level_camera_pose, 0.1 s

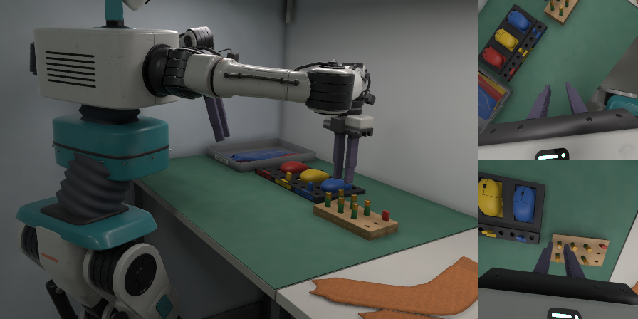R 279 380 1199, 0 100 0, 53 0 -85, 28. L -39 298 1289, 25 97 -7, -25 -1 -97, 39. Base. Camera 474, 1 27 96, 100 -2 0
R570595550500600500553500415028 L490574572525597493475499403039 B500500500

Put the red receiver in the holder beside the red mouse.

R575595542500600500554500416028
